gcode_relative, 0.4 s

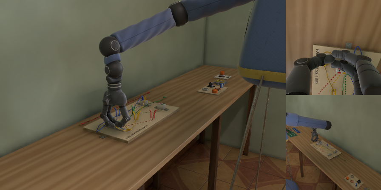R 706 63 59, 0 0 -100, 100 6 0, 0, tips 0 -8 158, 15 5 160, -15 4 159. Base. Camera -66 1033 604, 52 -80 -31, -84 -54 0

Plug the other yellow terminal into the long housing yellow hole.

G91 G1 X-36.9 Y14.5 Z22.7 A-0.1 B0.1 C37.8 S0.0
